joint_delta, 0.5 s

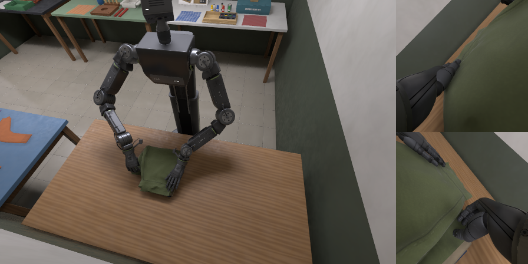R joints 39 37 -68 89 33 -43 34, 527 -122 48, -2 5 -100, 91 41 0, 17, tips 12 24 105, 18 54 105, 3 54 105, -10 55 102, -24 56 92. L joints 30 31 -68 82 -6 -35 65, 542 112 6, 24 -6 -97, -94 25 -25, 24, tips 47 -87 62, 22 -120 81, 4 -129 86, -15 -122 82, -34 -103 71. Torso joints 841. Base. Camera 878 363 1045, -55 -15 -82, -21 98 -4

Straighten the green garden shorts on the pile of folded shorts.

R496510499499507510493504t500499500i500501500m500502501r500500500l500500500 L511498487490529496487485t500500500i500499499m500517515r501500501l500500500 B500500500
